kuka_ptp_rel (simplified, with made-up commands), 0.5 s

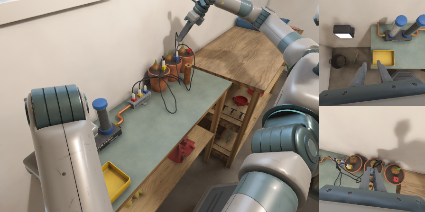R joints 97 51 -72 104 -97 87 -133, 688 -270 262, 46 16 -87, 13 -99 -11, 13. L joints 136 90 -106 115 -87 102 -147, 454 566 249, 31 4 -95, 14 -99 0, 39. Torso joints 653. Base. Camera 123 639 691, 47 -60 -65, -79 -61 0

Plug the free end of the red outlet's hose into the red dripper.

R: PTP_REL {A1 -4.54, A2 11.41, A3 1.93, A4 0.06, A5 -0.26, A6 -7.17, A7 -18.79}
R: GRIP(0.3)
L: PTP_REL {A1 -0.04, A2 -0.03, A3 -0.04, A4 -0.07, A5 -0.02, A6 -0.06, A7 -0.04}
